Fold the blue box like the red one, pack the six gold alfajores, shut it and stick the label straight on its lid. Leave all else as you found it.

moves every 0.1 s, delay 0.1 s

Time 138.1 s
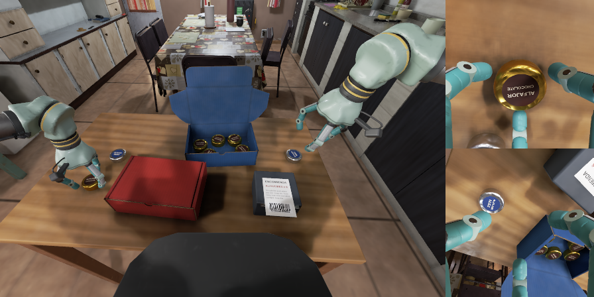C545 R561585349481597516402483490069t500458647i537521646m463521646e624532291 L391624337495599491420490440068t500542646i536479647m463479646e366545280 E500545

Lt500496500i496502500m503502500
Lt500489500i491505500m510506500
Lt500497500i495503499m504503500
Lt500499500i498501500m501501500
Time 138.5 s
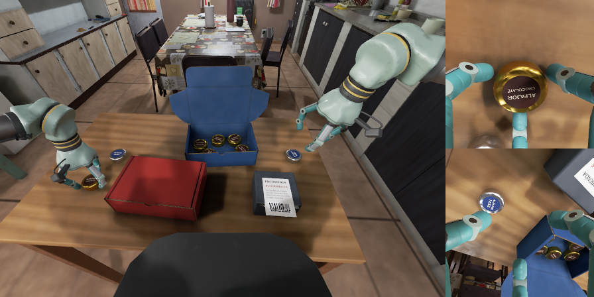C545 R561585349481597516402483490069t500458647i537521646m463521646e623532291 L391624337495599491420491440060t500538646i533481647m466481646e366546280 E500545

Lt500499500i499501500m501501500
Lt500494499i494503499m506503499
Lt500493499i492505498m508504498
hold
L500494499m507504498
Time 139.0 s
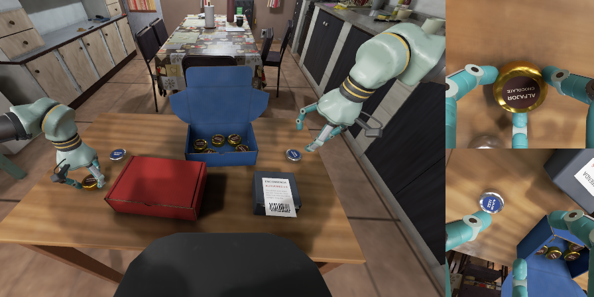C545 R561585349481597516402483490069t500458647i537521646m463521646e623532291 L391624337495599491420491440053t500535646i529483646m470483646e366546280 E500545

L500475499
L501452499
L504436500
L510434501
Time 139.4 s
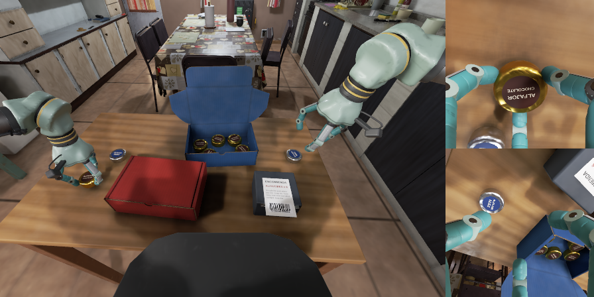C545 R561585349481597516402483490069t500458647i537521646m463521646e624532291 L391617337495599491420491440052t500534646i529483646m470483646e366543278 E500545

L527449506499500500500
L546468512e524478530
L560485516498501501500
L566493518
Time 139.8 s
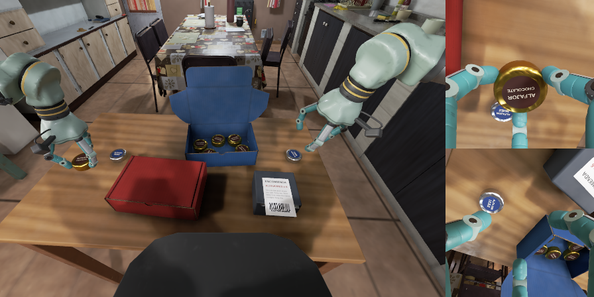C545 R561585349481597516402483490069t500458647i537521646m463521646e624532292 L398599339495599491420491440052t500534646i529483646m470483646e369534282 E500545

L568498517499501501500
L568499517499501500500
L567499517499501500500
L567499517499501500500
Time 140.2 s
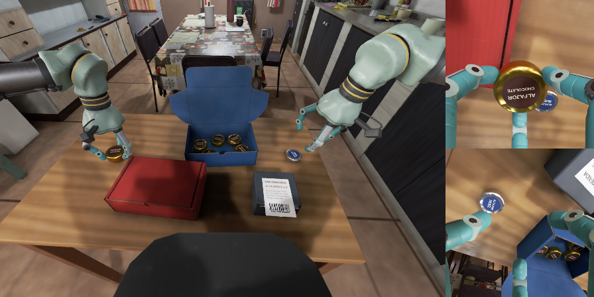C545 R561585349481597516402483490069t500458647i537521646m463521646e623532291 L421598345493599489420488441052t500534646i529483646m470483646e382531296 E500545

L567499517
L567499517499500501500
L566499517
L566499516499501500500
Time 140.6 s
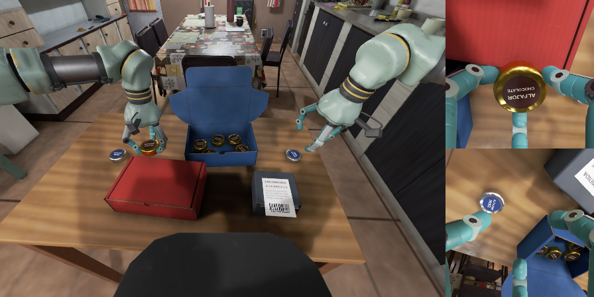C545 R561585349481597516402483490069t500458647i537521646m463521646e623532291 L444598352493599487420487442052t500534646i529483646m470483646e399531310 E500545

L566499517499501500500
L566499517499501500500i493503498m505505499
L566499517
L566499516499501500500
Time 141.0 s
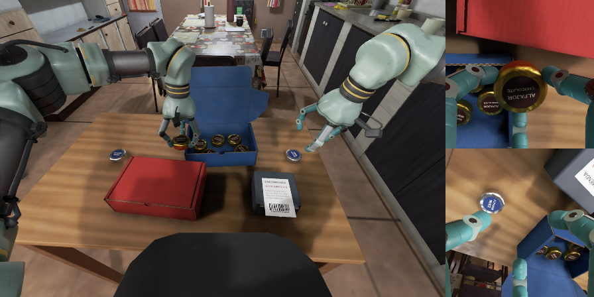C545 R561585349481597516402483490069t500458647i537521646m463521646e623532291 L468598359492599486419485443052t500534646i529483646m470483646e421532320 E500545

L566499516
L564500517499501501500m507504498
L556507514
L546514511
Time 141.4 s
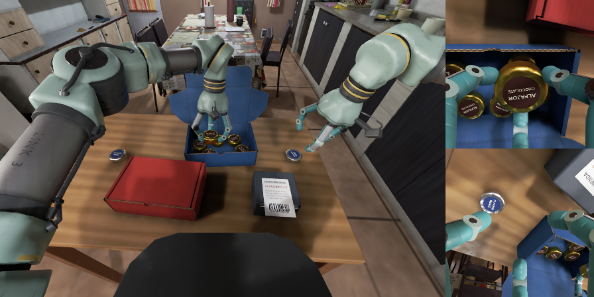C545 R561585349481597516402483490069t500458647i537521646m463521646e623532291 L491598366491598484419483444052t500534646i528483646m469484647e448535324 E500545

L527513506
hold
Li495504499m507503498
hold
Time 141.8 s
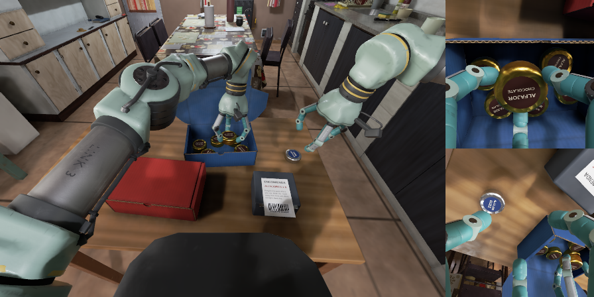C545 R560586349481597516402483490069t500458647i537521646m463521646e622532291 L503603369490598483419482444052t500534646i528483646m469483647e466541322 E500545

L498499498
hold
hold
L496516494
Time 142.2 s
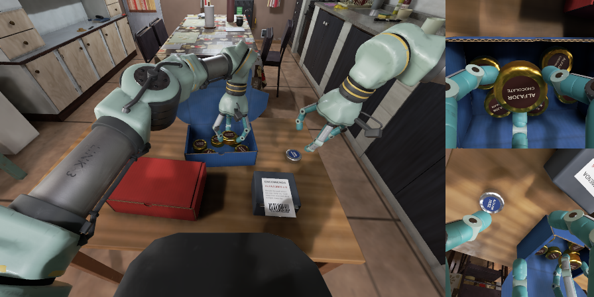C545 R561585349481597516402483490069t500458647i537521646m463521646e623532291 L503603370490598484419483444052t500534646i529483647m470483646e466541322 E500545

L493533490
L492544489
L494542490
L496535493
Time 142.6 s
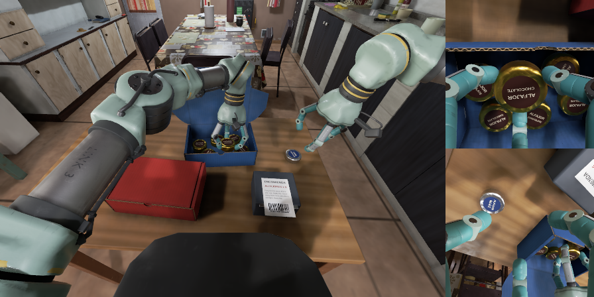C545 R561585349481597516402483490069t500458647i537521646m463521646e623532291 L502612368490598484419483444052t500534646i529483647m470483646e461545324 E500545

L497528495t500496499i495503499m505503499
L498516497t500499500i498501500m502501500
Lt500501500i501500500m499500500
Lt500502500i502499500m498499500
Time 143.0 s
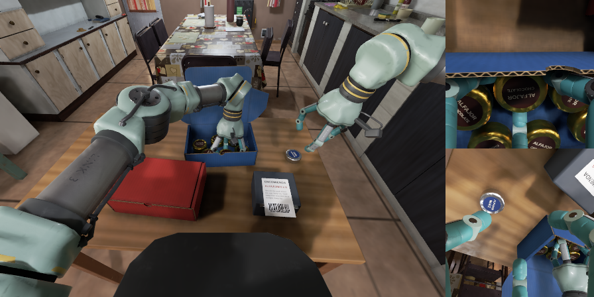C545 R561585349481597516402483490069t500458647i537521646m463521646e623532291 L501623366490598484419483444053t500534646i529483647m470483647e459552324 E500545

Lt500503500i503498500m497498500
Lt500503500m497498500
Lt500502500i503498500m498499500
hold
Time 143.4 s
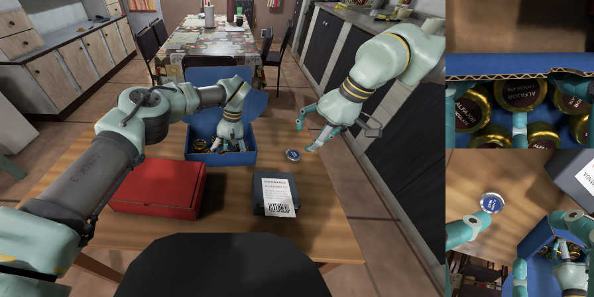C545 R561585349481597516402483490069t500458647i537521646m463521646e623532291 L501623366490598484419483444060t500538647i533481647m467481646e459552324 E500545

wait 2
L499496498
L500481499
L500463501
L501445504
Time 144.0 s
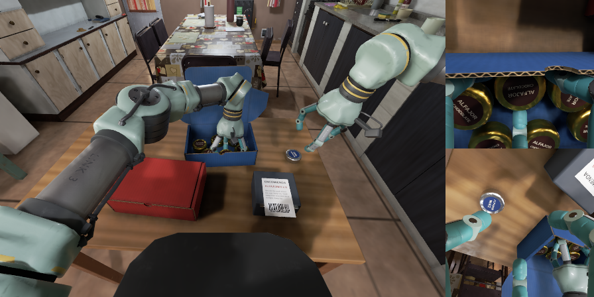C545 R561585349481597516402483490069t500458647i537521646m463521646e623532291 L501620366490598484419483444061t500539647i534481647m467481647e459551324 E500545

L499437506501502499500t500501500
L487436507505507499500
L473440507509513499500m499499500
L459446507513517499500
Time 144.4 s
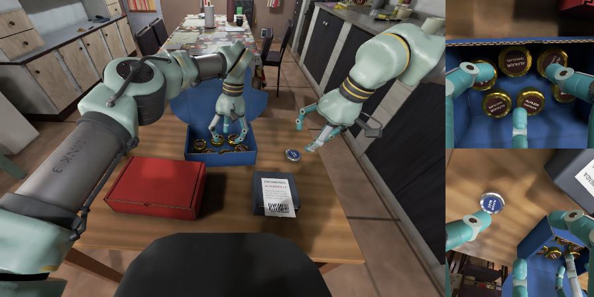C545 R561585349481597516402483490069t500458647i537521646m463521646e622532291 L499600369490599487416485448062t500539647i534481647m467481647e460539323 E500545

L453449507515520499500t500501500i501499500
L454448507516521500500m499499500
L459445507517522501500t500501500m499499500
L468440507517522502500
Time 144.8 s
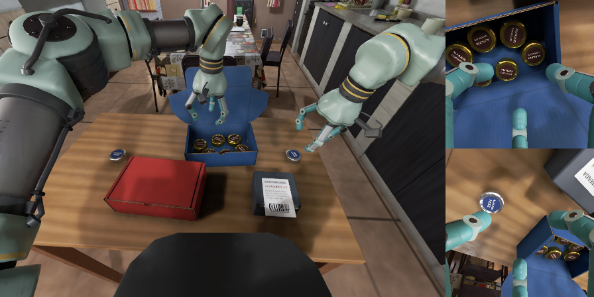C545 R561585349481597516402483490069t500458647i537521646m463521646e623532291 L485581373490599508406493467064t500540647i535480647m466480647e440523320 E500545

L476437508517522503500t500501500i501499500m499500500
L485434508517522505500m499500500
L491433510517521506500t500501500
L497436516519522507500
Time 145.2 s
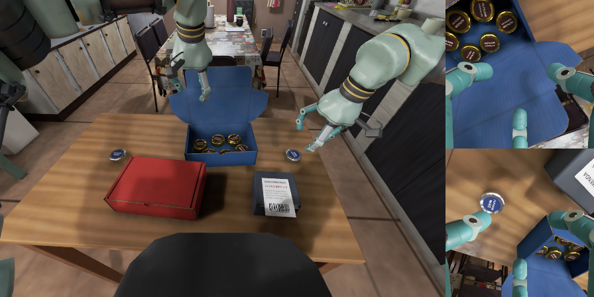C545 R561585349481597516402483490069t500458647i537521646m463521646e623532291 L477560376491595531401493492066t500541647i535479647m465480646e429510313 E500545

L503442524520523508500t500501500i501500500m499499500
L512457537521523510500
L520473548520522512500t500501500i501499500m498499500
L526488556519520512500t500501500
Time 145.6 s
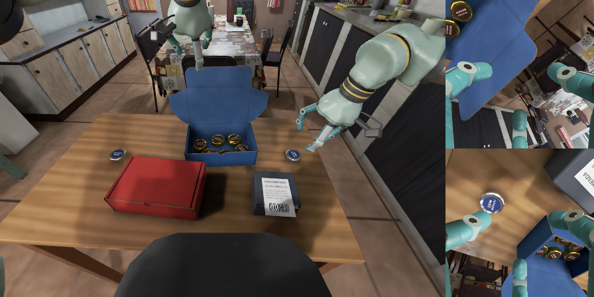C545 R561585349481597516402483490069t500458647i537521646m463521646e623532291 L479541387493584554403481517067t500542647i536479647m464479646e429502309 E500545

L527497555518517511500
L519501539513511508500
L509501518507506504500
hold
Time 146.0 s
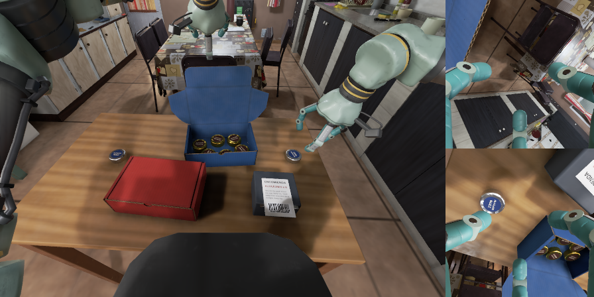C545 R561586349481597516402483490069t500458647i537521646m463521646e623532291 L487539405495572570411465530069t500542647i536478647m463479646e440507313 E500545

hold
L498499498
L499501499
L499506499
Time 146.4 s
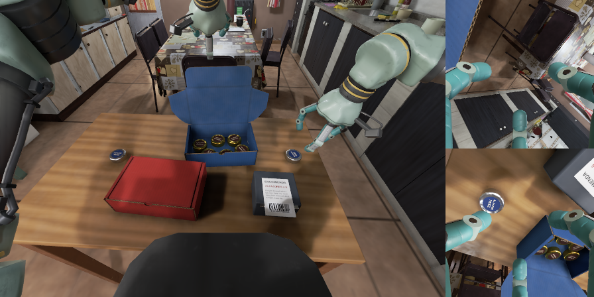C545 R561585349481597516402483490069t500458647i537521646m463521646e623532291 L487539405496571570412464530069t500542647i536478647m463479646e441508314 E500545

L499512498
L498516497
L498516496
L499512491
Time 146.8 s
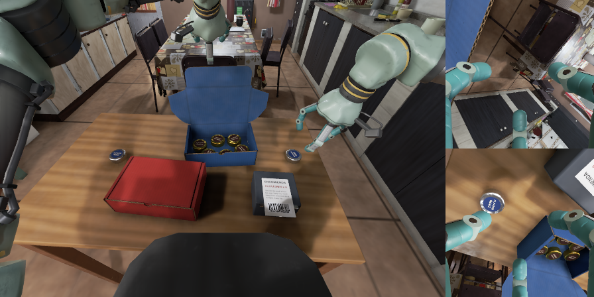C545 R561585349481597516402483490069t500458647i537521646m463521646e623532291 L487543405496571570411465530069t500542647i536478647m463479646e439509314 E500545

L499506486
L500503482
R498496501501499501500t500501500i499500500 L500502480500499500500i504498500
R491484514503497504500m501500500 L500503480i505498500
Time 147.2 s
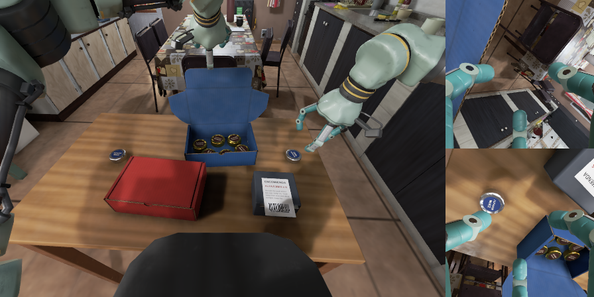C545 R561585349481597516402483490069t500458647i537521646m463521646e623532291 L487546401496571571411465530066t500542647i533480646m463479646e436509314 E500545

R484471528506494509500m500500501 L499503480i506497500
R478460539509492512500t500504499i495497499m505497499 L499504481i507497501
R476457542510491513500t500502500i498499500m502499500 L499505482i507496501
R475457543510491513500t500506499i494496499m507496499 L500508482501500500500i508496501
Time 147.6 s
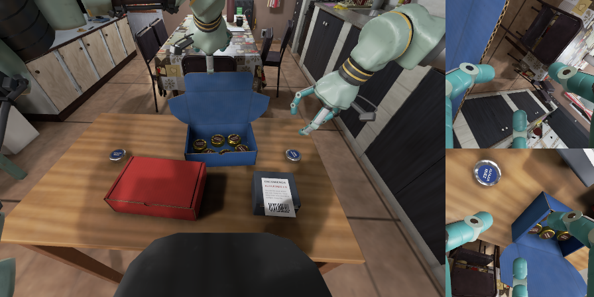C545 R555576359470593521405473481064t500460646i534520646m465520646e620531294 L488547394495571571411465529066t500542647i533481646m463479646e433507312 E500545

R475460544510491513500t500500501i501500501m500500501 L499511483504500500500i509495501
R474466547511492513500t500504499i495497499m505497499 L499518483507500500500i510495502
R474475551511492513500t500500501i500500501m500499500 L499526483510500501500i512493502
R473487555512492513500m499500500 L499534486511500501500i516491503
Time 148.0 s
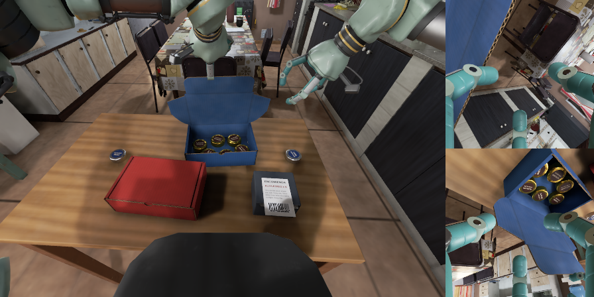C545 R546562375453584527413462468056t500463646i531518646m469518646e613530302 L488549389495566575411463527062t500542647i528484644m463479646e429506312 E500545

R472497558512492513500i500500501m500500501 L499540491510500501500i522487504
R469505555511494512500i501500500m499501501 L498544499509500501500i529483506e501518510
R466510548509495510500 L498541506508500500500i529483504
R462514529507497507500 L498532509507500500500i519490501
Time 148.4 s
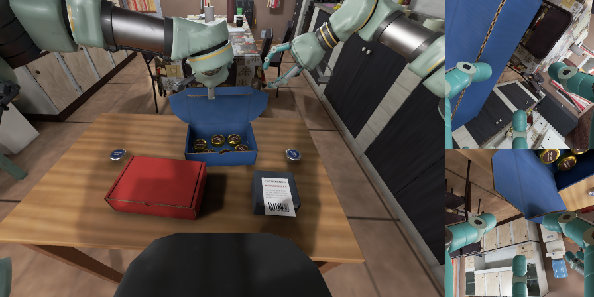C545 R535561395438572532423454455058t500463647i532518647m468518647e601535312 L488560386495557582412459523072t500542647i540477647m463479646e427509313 E500545

R461516511504499504500 L498526509i512494500
R469521499498504503500 L499517507i507497500
R480523497494507504500 L499508503i503499500
R491518498494507503500 L499499493499500500500i499500500
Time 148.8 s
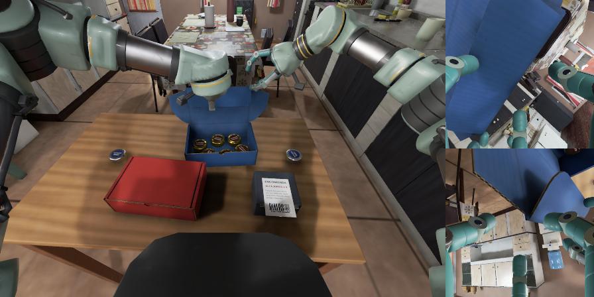C545 R523567399434568533426451454058t500463647i532518647m468518647e593541317 L488568389495554584412458521078t500542647i549472648m463479646e428515316 E500545

L499493483496500500500i497502500
L496489472494500500500i495502500
L491487469493500500500i494503500
R499500498500500500500 L482478486489500498500i492504499
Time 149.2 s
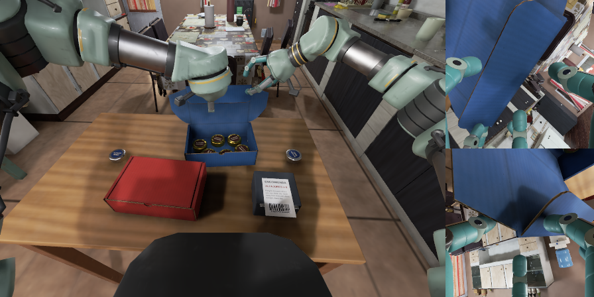C545 R522571399434567534425447459058t500463647i531520646m468518647e593544317 L488567382495558581412459523076t500542647i545474648m463479646e427513314 E500545

L474470508486501494500t500499500i499501499m501501500e473494489
Ri502498501 L471472523483502485500i496502499e463509493
L471481525484504477500t500497500i496503500m503501500
Ri503497501 L472491524484504470500i496503500m502501500
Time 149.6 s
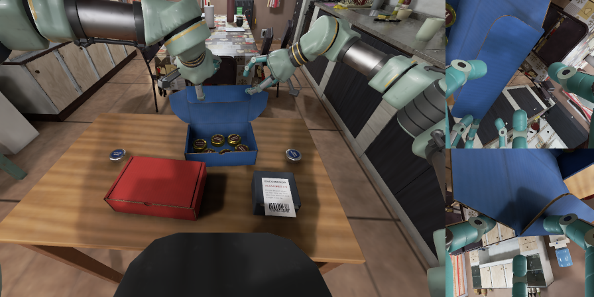C545 R522570399434567534425447460057t500463647i530520646m468518647e593544318 L480558384503571571409473530071t500542647i540477647m463479646e418510310 E500545

L473495523485505468500t500497500i496503500m503502500
Ri504497501 L474497522485504467500i496502500
Ri505497501 L475498522485504467500t500494499i492504499m507504499
L475498522484504467500t500498500i497501500m502501500
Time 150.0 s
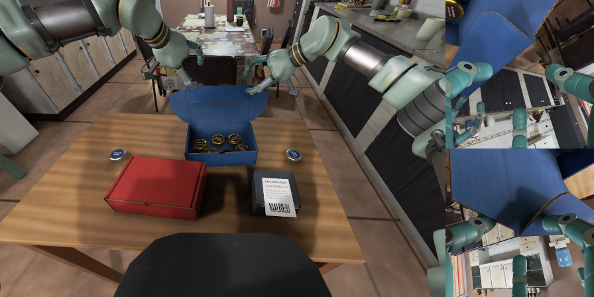C545 R522570399434567534425447460057t500463647i530519646m468518647e593544318 L472557392535575556408515536062t500539647i535480647m466481647e404523310 E500545

Ri505498501 L477498520485505469500t500494499i492504498m508504498
Ri505498501 L484498513489504478500t500501500i500500501m499499500
hold
Ri505498501 L499499500t500503501i503499501
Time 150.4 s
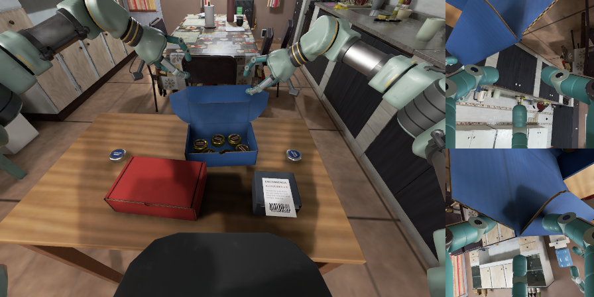C545 R522571399434567534425447460057t500463647i531518646m468518647e593544317 L465557398561567542421550535053t500535646i530482646m471483646e400535311 E500545

R500501498i505499501 Lm498499501
Ri505499501
Ri505499501
L500499499
L501508498
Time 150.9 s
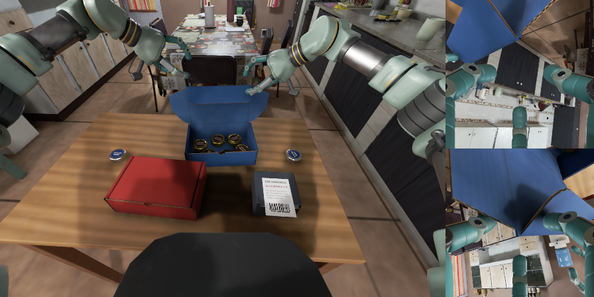C545 R522570399434567534425447460058t500463647i532518647m468518647e593544318 L465557398562567541421551535058t500537647i532482647m468481647e400536312 E500545

L503524497501500501500
L503536496499498500500
L501538496496495497500
R501502499497503501500i503499501 L500530495492491494500
